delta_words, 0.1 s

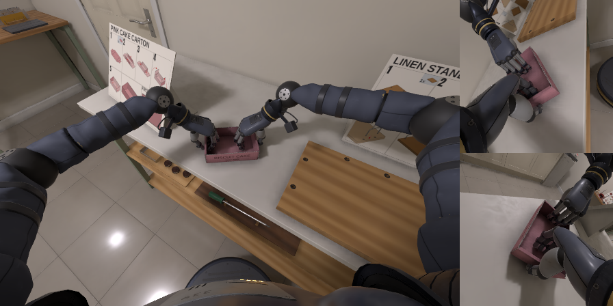R 74 499 415, 4 100 1, -99 4 -10, 39, tips 15 19 125, 21 73 124, 4 72 125, -12 69 121, -27 71 109. L -86 492 403, -1 100 0, -100 -1 -10, 9, tips 15 -36 122, 20 -60 124, 5 -60 123, -13 -60 121, -28 -60 109. Base. Head -4 53. Camera 515, 0 79 61, 100 0 0

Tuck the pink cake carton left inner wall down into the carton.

R right 4 down 15 tipright 2 close 2t500504499i500501501m500501500r500501500l500500500 L right 1 up 11 away 2 tipaway 0 open 25t500514502i500488501m500488502r500488500l500486500 B500500500
